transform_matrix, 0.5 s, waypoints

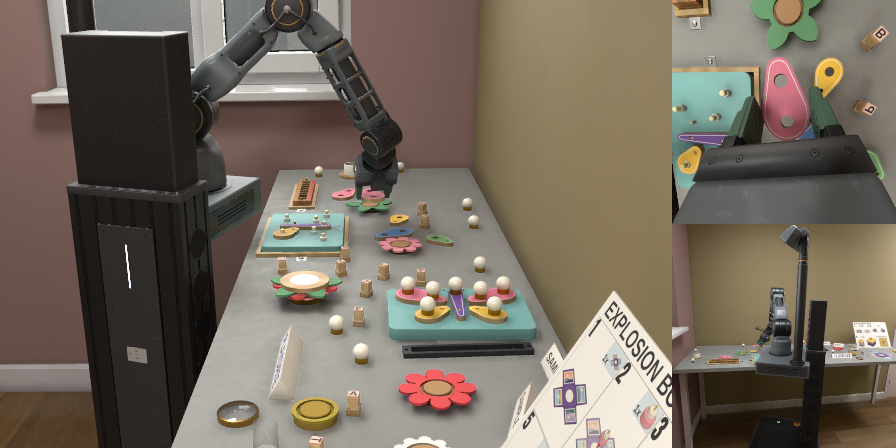R 293 -342 96, 54 28 -79, 46 -89 0, 57. Base. Camera -1499 -911 612, 89 33 -30, 34 -94 -2
matrix: 0.702 0.462 0.541 0.293 0.366 -0.887 0.283 -0.342 0.610 -0.001 -0.792 0.096; gripper: 0.057
base: 0.000 0.000 0.000

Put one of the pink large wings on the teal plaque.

matrix: 0.702 0.462 0.541 0.293 0.366 -0.887 0.282 -0.342 0.610 0.000 -0.792 0.096; gripper: 0.055
base: -0.038 -0.001 0.044
